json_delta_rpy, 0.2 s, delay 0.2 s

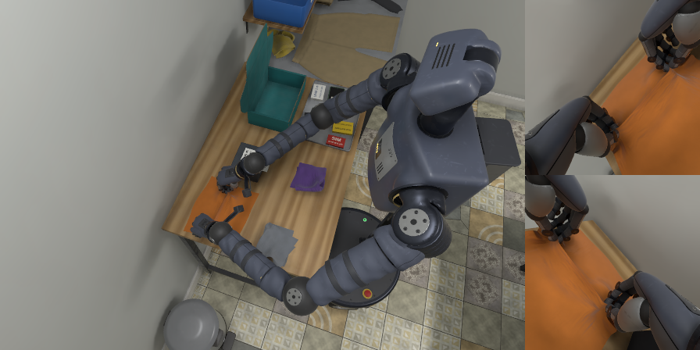R 589 -38 23, 0 -1 -100, 100 4 0, 0, tips 17 48 120, 23 59 126, 4 54 124, -12 52 122, -28 54 109. L 636 129 25, 0 0 -100, -84 55 0, 0, tips 16 -48 121, 19 -59 126, 4 -51 123, -12 -50 122, -27 -53 110. Base. Camera 386 500 1217, 6 -46 -89, -99 -11 -1

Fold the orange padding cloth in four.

{"right": {"position": {"x": 2.5, "y": -0.3, "z": 22.3}, "thumb": {"thumb_x": 0.6, "thumb_y": 1.0, "thumb_z": 0.3}, "ring": {"ring_x": 0.0, "ring_y": -1.3, "ring_z": 0.0}, "little": {"little_x": 0.4, "little_y": -1.0, "little_z": 0.0}}, "left": {"position": {"x": 2.7, "y": -0.4, "z": 22.1}, "rotation": {"roll": 0.1, "pitch": 0.1, "yaw": 0.0}}}
